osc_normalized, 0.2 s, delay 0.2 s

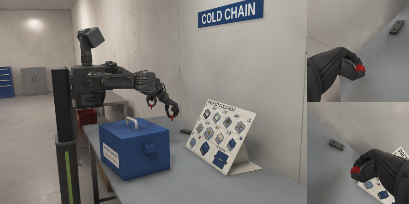R 501 -189 163, 0 0 -100, 100 0 0, 17, tips 12 23 104, 20 52 106, 5 53 105, -9 35 47, -18 34 43. L 502 188 162, 0 0 -100, -100 1 0, 17, tips 13 -22 105, 20 -50 106, 6 -53 105, -9 -36 47, -18 -35 43. Base. Camera -129 -1741 563, 31 93 -18, 95 -32 -4

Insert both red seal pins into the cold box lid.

[-0.002, 0.000, 0.120, 0.000, 0.000, 0.000, 0.95, 0.000, 0.000, 0.000, 0.000, 0.000, 0.000, 0.000, 0.000, 0.000, 0.000, 0.000, 0.000, 0.000, 0.000, 0.000, 0.000, 0.001, 0.116, 0.000, 0.000, 0.000, 0.96, 0.000, 0.000, 0.000, 0.000, 0.000, 0.000, 0.000, 0.000, 0.000, 0.000, 0.000, 0.000, 0.000, 0.000, 0.000, 0.000, 0.000, 0.000]
